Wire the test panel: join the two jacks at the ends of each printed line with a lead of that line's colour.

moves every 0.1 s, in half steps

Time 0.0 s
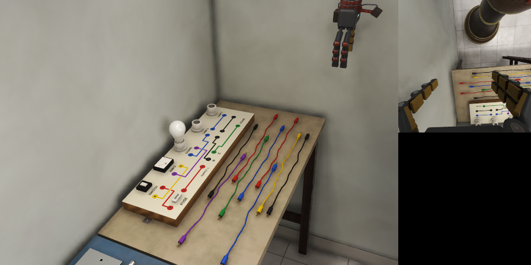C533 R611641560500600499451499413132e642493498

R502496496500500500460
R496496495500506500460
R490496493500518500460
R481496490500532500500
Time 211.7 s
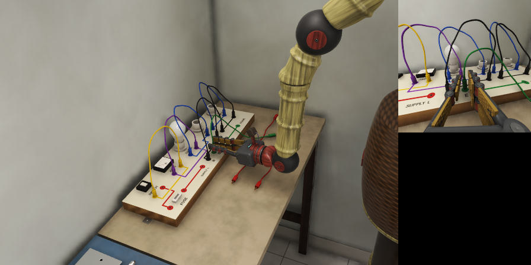C533 R497700532423517561562500579019e568586484

R501480503
R502490501498500496500
hold
R499494502500500500488
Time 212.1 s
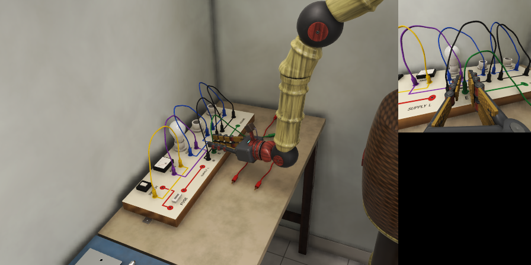C533 R496698532423520561562500579019e568581484

R502496501
hold
hold
hold
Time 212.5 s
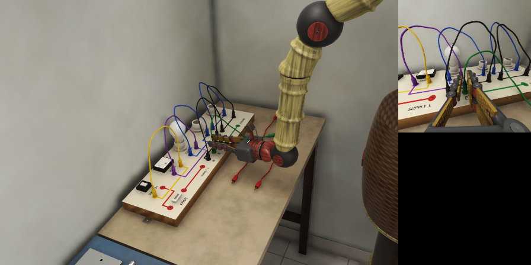C533 R496698532423520561562500578010e568581484

hold
hold
hold
R503498499
R504506500
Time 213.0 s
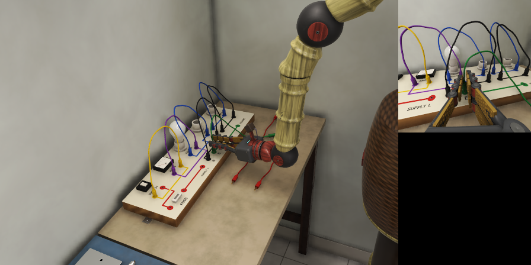C533 R496698532423520561562500578009e568581484

R505514499
R506524497
R509532496
R510534494
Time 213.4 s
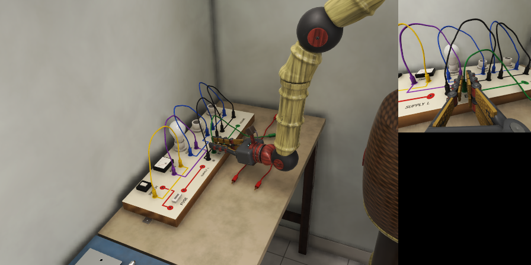C533 R497700532423517561562500578009e567585484

R512540495
R512540495
hold
hold
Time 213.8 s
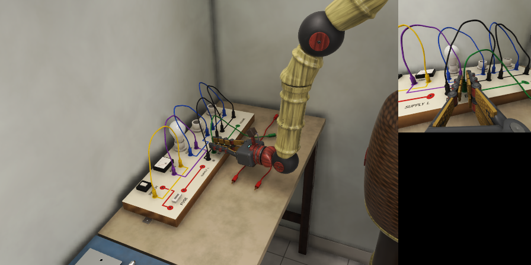C533 R497700532423515562562500578009e567588484

R506520497
R503502499492500490511
R502498501
R503498499
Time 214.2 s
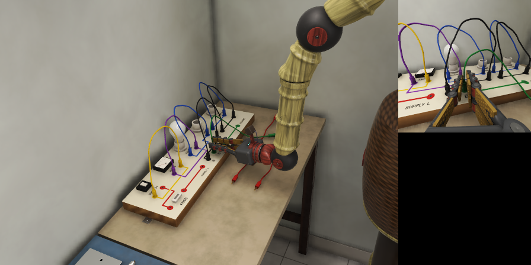C533 R496700532423519561562500578009e567584484

hold
hold
hold
hold
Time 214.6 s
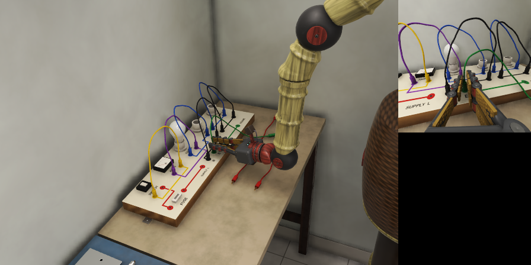C533 R496700532423520561562500578013e567584484

hold
hold
hold
hold
hold
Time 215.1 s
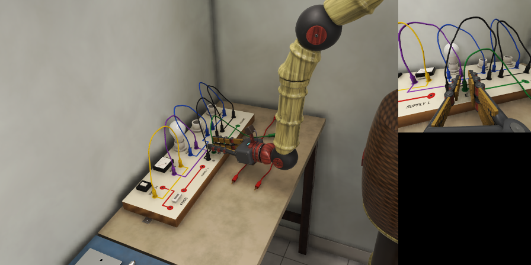C533 R496701532423520561562500578020e568583484

R521492487499500502505
R538486474492504502500
R553478468471514511500
R554468476449526519500
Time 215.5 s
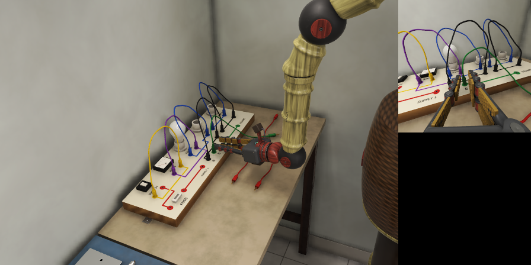C533 R504698527426525562566513574022e569579481

R550468485439536525500
R542468492437542528500
R536474498436546530500
R532474500438548531500
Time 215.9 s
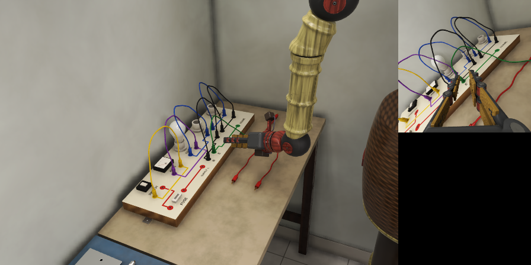C533 R512693526439541567577552538025e572563476

R529472503440552532500e528434484
R530472504441554533500
R529472505445558535500
R530478508448560534500
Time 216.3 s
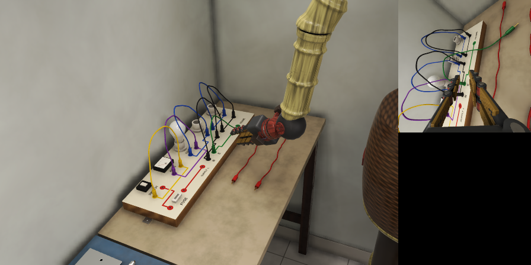C533 R518688526454556569566574484025e578550473

R525478512452564535500
R528478516454566536500
R528480519457568538500
R529480522460572537500
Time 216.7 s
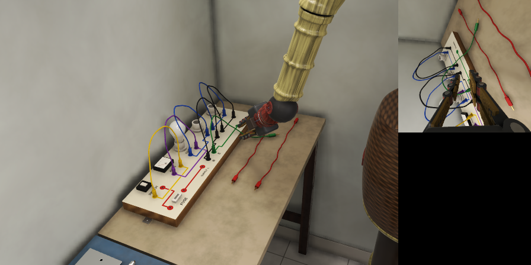C533 R523684529469568567528573438025e583541474

R528482523463574536500
R528484523465576535500
R531486527468578535500
R531486530470580536500
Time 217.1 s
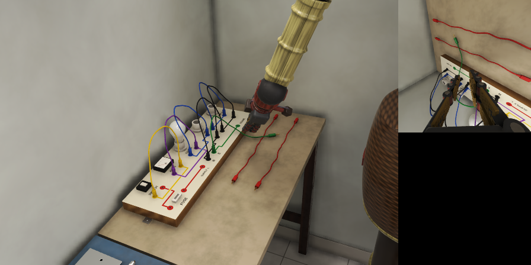C533 R529682534486578561472556422025e584535477

R531488534473582535500
R531490534475584534500
R532490537477584531500
R532490537480586530500
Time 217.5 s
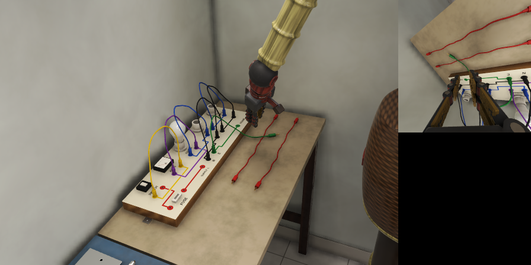C533 R534680541500586551421531447025e585531483

R532492540481588528500
R533494542483590529500
R533494542484590528500
R535494543485590526500
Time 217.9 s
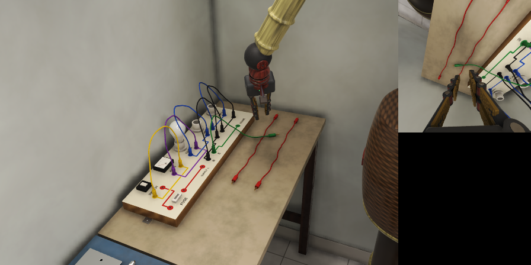C533 R540680550510593536400509504025e586530492

R535496543487590522500
R535500543487592522500
R534504541488594521500
R534506541489594519500
